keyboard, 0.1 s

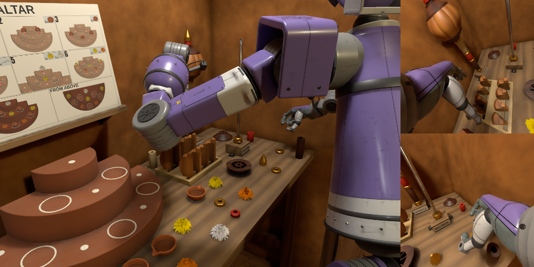R 335 435 1134, -64 77 -4, -9 -2 100, 30, tips 16 16 107, 16 78 107, 6 44 74, -10 40 66. L -70 300 1004, 0 100 0, 12 0 -99, 96, tips 15 12 123, 21 -106 124, 4 -106 125, -13 -107 122. Base. Camera 562, -1 37 93, 100 2 0

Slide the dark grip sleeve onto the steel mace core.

R> d20 r3 s5 e3 j2
